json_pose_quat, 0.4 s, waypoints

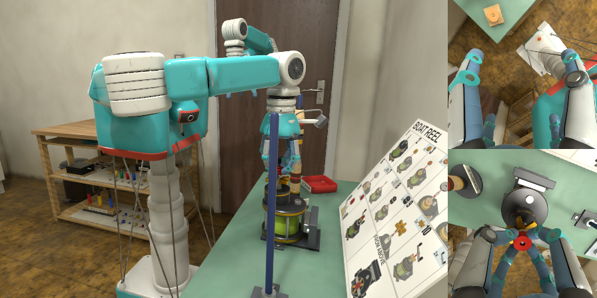R 486 -274 169, -1 -1 -100, -49 -87 1, 20, tips 0 -17 123, 17 0 122, 0 17 123, -17 0 122. L 275 84 307, 0 0 -100, 0 -100 0, 126, tips 0 73 123, 73 0 123, 0 -73 123, -73 0 123. Base. Camera 560 -841 372, -33 91 -27, 94 33 -2
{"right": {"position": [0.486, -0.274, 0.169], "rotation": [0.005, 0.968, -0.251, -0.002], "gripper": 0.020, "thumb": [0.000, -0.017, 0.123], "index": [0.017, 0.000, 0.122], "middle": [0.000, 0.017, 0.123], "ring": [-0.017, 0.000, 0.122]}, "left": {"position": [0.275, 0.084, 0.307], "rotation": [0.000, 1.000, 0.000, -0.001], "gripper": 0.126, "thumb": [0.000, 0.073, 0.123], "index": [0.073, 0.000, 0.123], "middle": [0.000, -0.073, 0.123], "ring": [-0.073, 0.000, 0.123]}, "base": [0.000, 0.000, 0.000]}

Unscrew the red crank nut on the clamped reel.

{"right": {"rotation": [0.004, 0.974, 0.226, -0.003], "gripper": 0.006, "thumb": [0.000, -0.006, 0.118], "index": [0.002, 0.000, 0.115], "middle": [0.001, 0.001, 0.115], "ring": [-0.003, 0.000, 0.115]}, "base": [0.001, 0.000, 0.000]}
